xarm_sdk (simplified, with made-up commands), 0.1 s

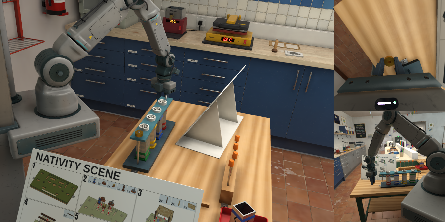R 563 42 63, 1 0 -100, 30 -95 0, 27. Base. Camera -243 -1072 714, 54 71 -45, 82 -57 8
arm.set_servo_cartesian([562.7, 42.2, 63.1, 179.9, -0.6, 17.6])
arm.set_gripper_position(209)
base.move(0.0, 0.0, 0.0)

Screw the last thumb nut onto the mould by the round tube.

arm.set_servo_cartesian([555.8, 29.3, 112.2, 179.6, -0.2, 40.9])
arm.set_gripper_position(2)
